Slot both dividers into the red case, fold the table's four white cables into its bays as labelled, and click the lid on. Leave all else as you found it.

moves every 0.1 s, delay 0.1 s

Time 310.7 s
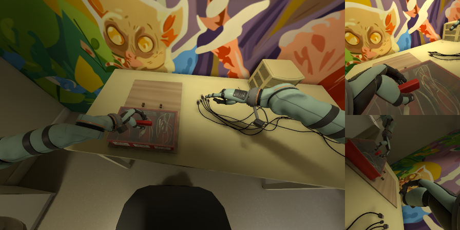C556 R545590331476588540416461536000t527565579i524592602m505534554e626558254 L465605314554584500496502400034t513484605i518438605m504436605e372566259 E502544

L499482499i499499500
L496477499
L486476497
L475477495
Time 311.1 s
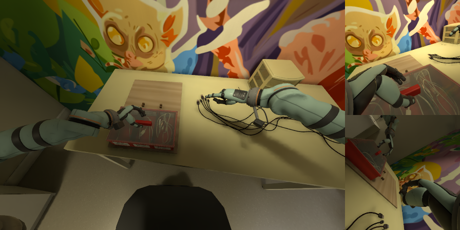C556 R545590331476588540416461536000t527565579i524592602m505534554e626558253 L464598314554584500496502400040t513487605i518434605m504434605e371560260 E502544

L467478494
L462479494
L460480493
L461481493
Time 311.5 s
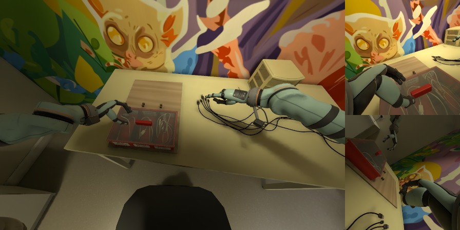C556 R545590331476588540416460536000t527565579i524592602m505534554e626558254 L448587311554584500496502400040t513487605i517434605m504434605e365530244 E502544

L466483494
L473486495e515455481
L485491497
L495496499
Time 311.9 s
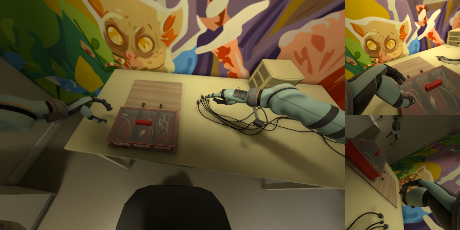C556 R545590331476588540416460536000t527565579i524592602m505534554e625558254 L435581309554584500496502400040t513487605i517434605m504434605e370510236 E502544

hold
hold
hold
hold
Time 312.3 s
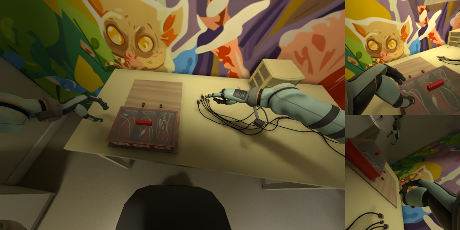C556 R545590331476588540416461536000t527565579i524592602m505534554e626558254 L434580309554584500496502400040t513487605i517434605m504434605e371508235 E502544

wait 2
Rt500495507i499500500m500499504
Rt498479519i497499501m500501521
Rt492447526i495497501m499522544
Rt488440519i495497501m499550545
Rt489450507i496498501m499548529
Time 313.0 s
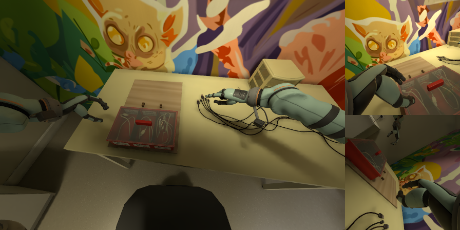C556 R545590331476588540416461536004t526546598i521592603m504534576e626558254 L434580309554584500496502400040t513487605i517434605m504434605e371508235 E502544

Rt492469498i498498501m500532509
Rt495483497i499499501m500515500
Rm500510500
Rt499495499
